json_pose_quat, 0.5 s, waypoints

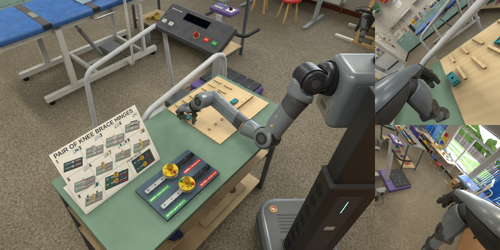R 472 -153 476, 0 -1 -100, 94 -34 0, 96, tips 17 -13 122, 29 106 123, 6 107 125, -18 107 121. L 334 666 61, 0 0 -100, -60 -80 0, 62, tips 16 -7 124, 27 -86 125, 6 -86 124, -13 -40 66. Base. Camera -823 680 1142, 72 -1 -70, -1 -100 0
{"right": {"position": [0.472, -0.153, 0.476], "rotation": [0.002, 0.820, 0.573, -0.004], "gripper": 0.096, "thumb": [0.017, -0.013, 0.122], "index": [0.029, 0.106, 0.123], "middle": [0.006, 0.107, 0.125], "ring": [-0.018, 0.107, 0.121]}, "left": {"position": [0.334, 0.666, 0.061], "rotation": [0.001, 0.948, -0.319, -0.001], "gripper": 0.062, "thumb": [0.016, -0.007, 0.124], "index": [0.027, -0.086, 0.125], "middle": [0.006, -0.086, 0.124], "ring": [-0.013, -0.040, 0.066]}, "base": [0.000, 0.000, 0.000]}

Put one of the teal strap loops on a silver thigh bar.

{"right": {"position": [0.472, -0.154, 0.475], "rotation": [0.003, 0.820, 0.572, -0.004]}, "left": {"position": [0.398, 0.663, 0.047], "rotation": [-0.001, 0.950, -0.311, -0.003], "gripper": 0.063, "thumb": [0.017, -0.007, 0.123], "ring": [-0.013, -0.040, 0.067]}}
